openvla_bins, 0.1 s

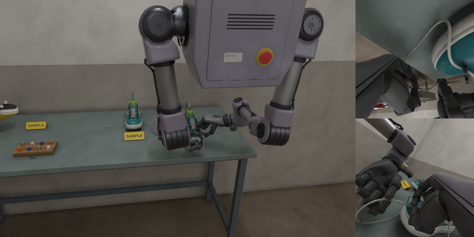R 107 75 1285, -57 72 38, -78 -62 1, 0, tips 16 38 109, 21 50 110, 5 45 65, -12 42 57, -28 40 52. L 124 98 1226, 97 -21 8, -20 -97 -11, 0, tips 15 -39 109, 21 -50 110, 5 -45 64, -12 -42 57, -28 -39 52. Base. Camera 1496, 3 -90 -43

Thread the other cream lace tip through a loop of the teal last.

127 127 129 125 129 128 1 128 128 128 128 128 128 128 128 128 128 128 128 128 128 128 128 127 129 128 128 128 0 128 128 128 128 128 128 128 128 128 128 128 128 128 128 128 128 128 128
